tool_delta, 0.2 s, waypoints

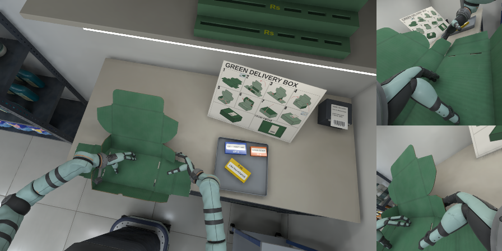R -67 954 172, -97 24 6, 14 36 92, 81, tips 13 -10 103, 18 90 104, 2 91 105. L -278 996 169, 22 95 -20, -77 4 -64, 81, tips 13 11 103, 18 -89 104, 4 -90 105. Base. Camera 1861, 1 94 34, 100 -1 0

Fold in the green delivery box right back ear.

R513478510501500500500t499501500i500499500m501500500 L499501503498500500500t500500500i500499499m499501501 B500500500
